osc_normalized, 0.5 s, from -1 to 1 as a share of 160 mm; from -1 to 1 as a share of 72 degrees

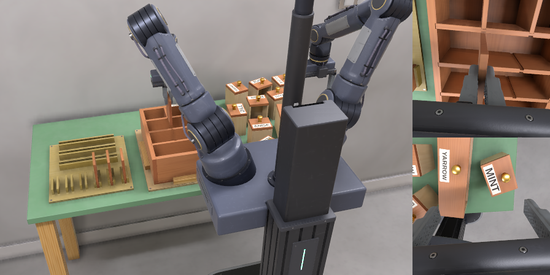R 320 -257 245, 0 0 -100, 1 -100 0, 110. L 441 256 214, 0 0 -100, -1 -100 0, 8. Base. Camera -1039 509 1147, 78 -21 -59, -26 -97 0

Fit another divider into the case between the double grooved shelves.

[0.000, 0.000, 0.000, 0.000, 0.000, 0.000, -1.00, -0.001, -0.001, -0.139, 0.000, 0.000, 0.000, 1.00, 0.000, 0.000, 0.000]
